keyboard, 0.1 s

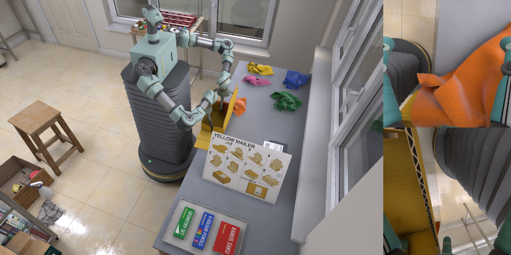R 37 1261 1222, -21 96 18, -57 -27 78, 142, tips 0 -109 127, 96 55 129, -95 55 129. L 204 1234 1387, 10 93 34, 96 -18 22, 142, tips 0 92 141, 79 -46 141, -91 -53 132. Base. Camera 2036, -2 75 67, 100 3 0

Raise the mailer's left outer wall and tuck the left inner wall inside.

L> middle 3 2 0
